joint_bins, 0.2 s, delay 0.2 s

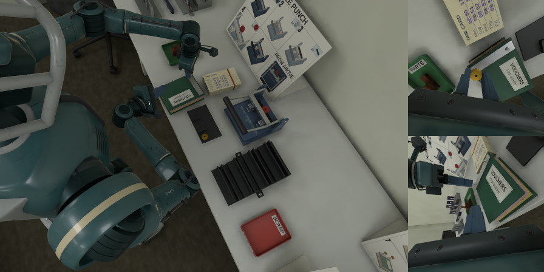R joints 33 2 -88 93 146 80 -32, 421 119 894, 91 18 -38, -26 -49 -83, 0. L joints 70 19 -84 63 73 -81 163, 556 116 879, 0 1 -100, -89 -46 -1, 24. Torso joints 464. Base. Camera 132 -342 1745, 30 24 -93, 72 -69 5

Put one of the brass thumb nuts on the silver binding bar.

128 128 128 128 128 128 128 0 127 127 128 127 127 129 128 0 128 128 128 128
